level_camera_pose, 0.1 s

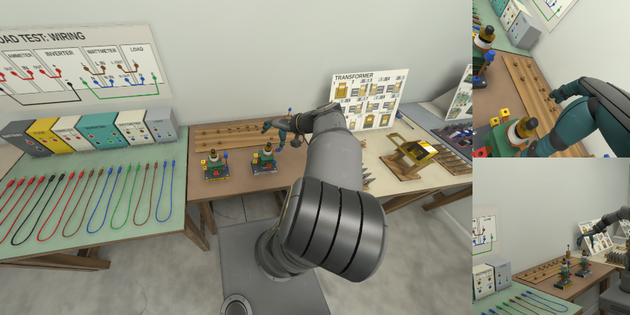R 134 421 418, -13 99 10, -61 -16 77, 81, tips 13 -9 103, 20 84 106, 5 86 105. Base. Head -10 52. Camera 613, 0 79 62, 100 0 0
R534605355487599510439484577081t500500500i500500500m500500500 B500500500 E500500

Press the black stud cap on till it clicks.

Rt500503500i500501499m500499500
